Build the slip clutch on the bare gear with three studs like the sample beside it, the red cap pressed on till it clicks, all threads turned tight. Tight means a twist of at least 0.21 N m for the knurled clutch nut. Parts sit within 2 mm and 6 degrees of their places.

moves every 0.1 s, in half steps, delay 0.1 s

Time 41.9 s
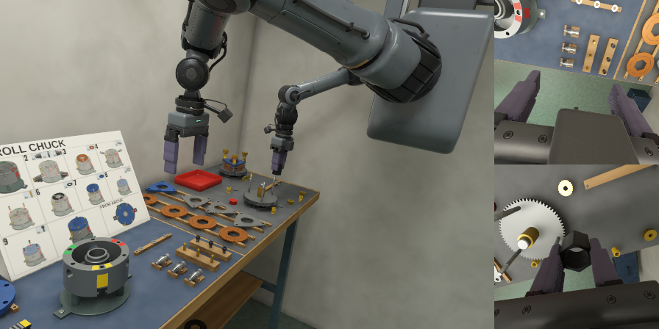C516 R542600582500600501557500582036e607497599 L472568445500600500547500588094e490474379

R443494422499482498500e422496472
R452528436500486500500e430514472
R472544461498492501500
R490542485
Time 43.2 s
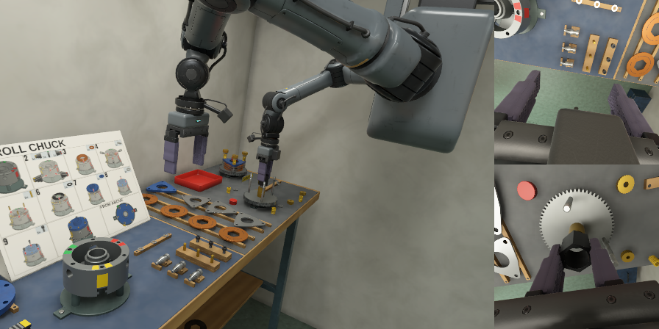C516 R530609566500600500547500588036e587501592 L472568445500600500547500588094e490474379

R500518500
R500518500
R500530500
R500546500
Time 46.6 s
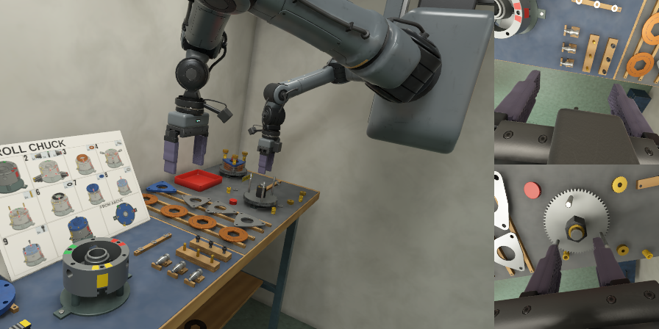C516 R530601566500600500547500588044e589497593 L472568446500600500547500588094e490474379

B527527500
B535534500
B538537500
B537536500
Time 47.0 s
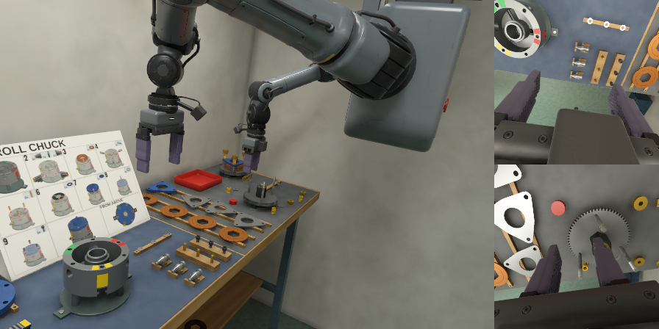C516 R513601561500600500547500588044e575497589 L455568441500600500547500588094e476474375

B531531500
B522522500
B511511500
hold
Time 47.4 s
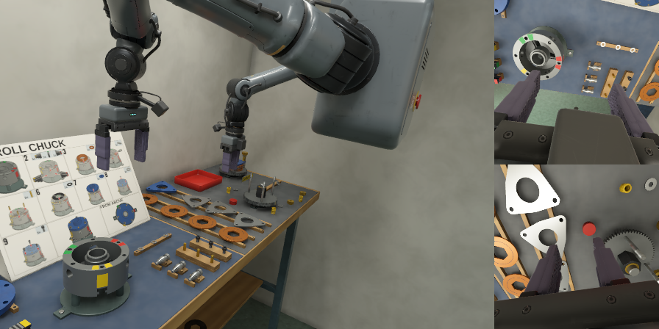C516 R496601556500600500547500588044e556497583 L438568435500600500547500588094e458474369

hold
hold
hold
hold
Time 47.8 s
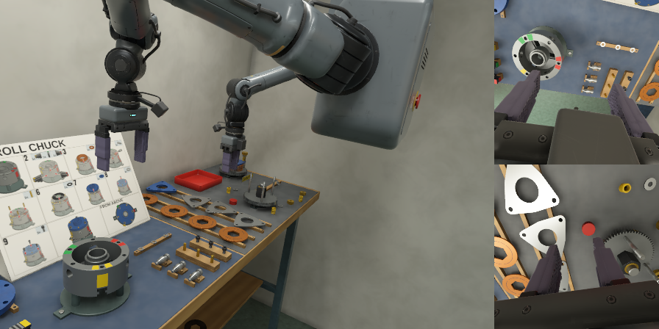C516 R496601556500600500547500588044e555497583 L439568436500600500547500588094e457474369

hold
R500488500
R500472500
R500454500
R500442500
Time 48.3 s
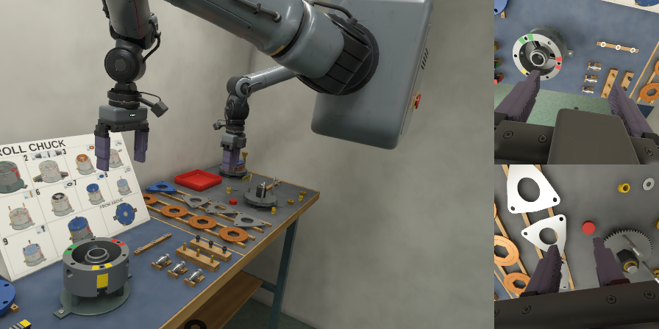C516 R496598556500600500547500588044e556496583 L439568436500600500547500588094e457474369

R498450501
R500466500
R500482500
R500494500
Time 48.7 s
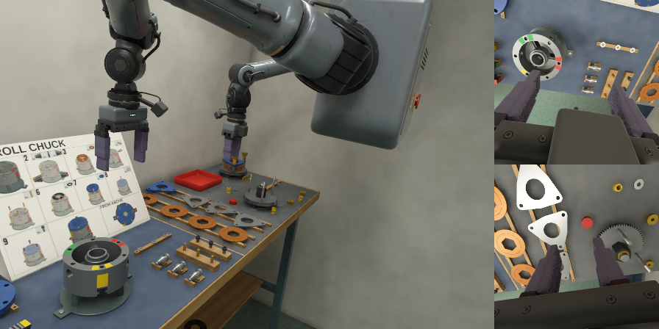C516 R496588556500600500547500588044e558491584 L439568436500600500547500588094e457474369

hold
hold
R500502500
R498510501e499506498 L500510500e500510500
R500526500e499522498 L500526500e500526500
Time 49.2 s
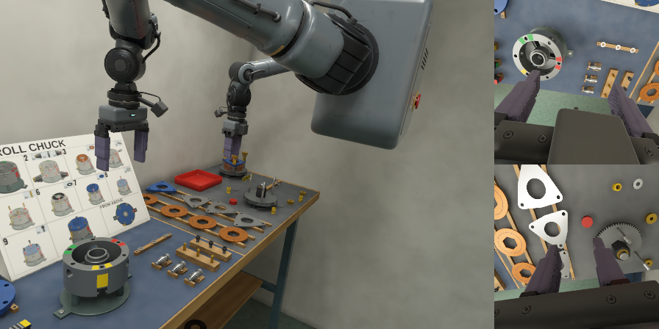C516 R496587556500600500547500588044e558491584 L439568436500600500547500588094e457474369

R502540499e499538498 L502542499e500540500
R502548499e500546500 L500548500e500546500
R500548500e500546500 L500546500e500546500
R498540501e500542500 L500538500e500542500
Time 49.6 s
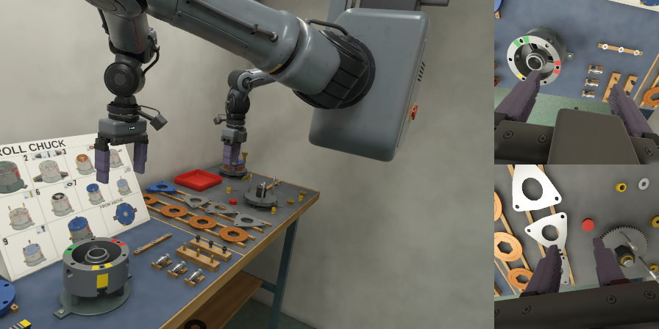C516 R496595556500600500547500588044e558498584 L439577435500600500547500588094e457482369

R498524501e500528500 L500524500e502528499
hold
hold
R500500500
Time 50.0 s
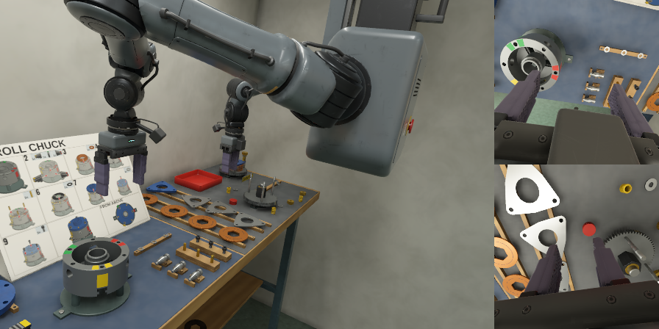C516 R496601556500600500547500588044e558504584 L439582435500600500547500588094e457488369

hold
hold
R489510499500494500500
R476522499500488500500
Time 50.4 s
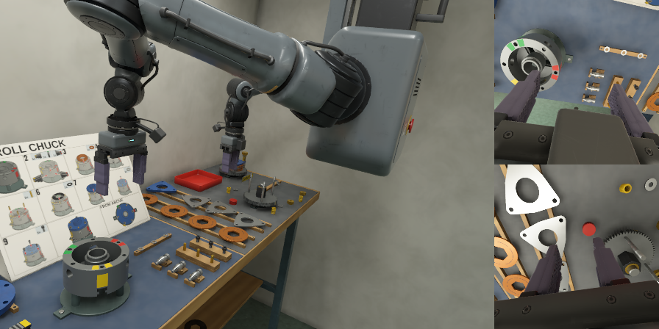C516 R496601556500600500547500589044e558504584 L439582436500600500547500588094e457488369

R459536498500482500500
R442550496500474500500
R431560495500468500500
R427562496501466502500
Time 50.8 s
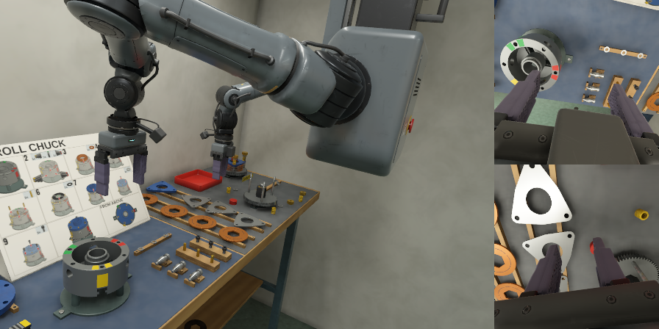C516 R486611556501600500531500595044e549508580 L439582436500600500547500588094e457488369

R431560498501468502500
R438556497500472500489
R457546499500480500500
R479534499501490502500
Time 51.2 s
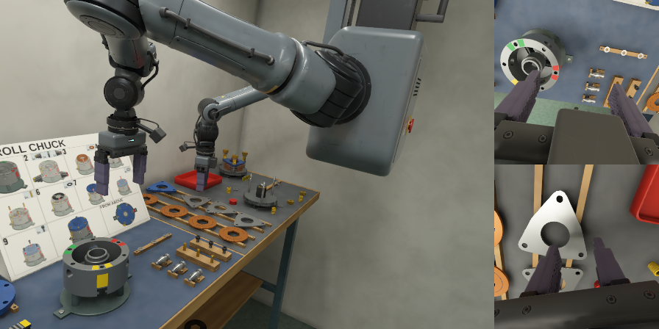C516 R471623555501600500509500600044e534515569 L438582435500600500547500588094e457488369

R494518499
hold
R498500501
hold
